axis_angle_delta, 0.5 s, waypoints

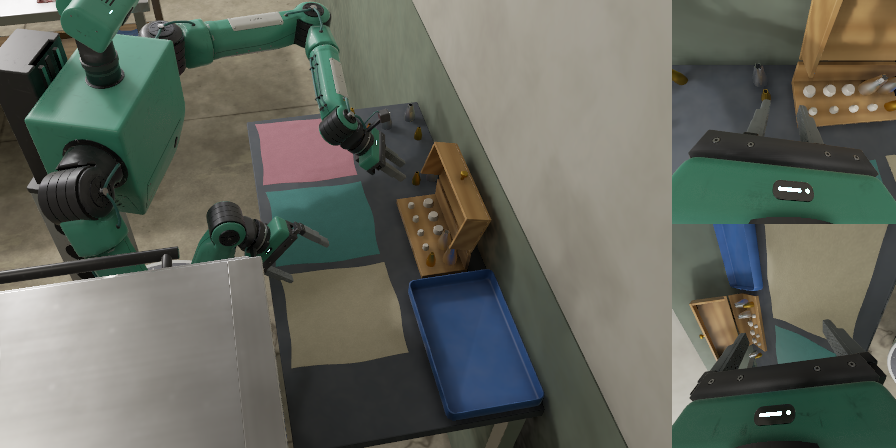R 528 -196 993, 68 24 -69, -60 -36 -72, 110. L 695 167 942, 74 11 -67, 13 -99 -2, 40. Base. Camera 751 -1061 2126, -12 65 -75, 99 17 0

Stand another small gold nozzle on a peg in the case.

right position: 0.1 0.0 0.0
left position: 3.4 4.2 -4.9; rotation: 0.06 0.06 -1.00 0.4
base: 0.0 0.0 0.0
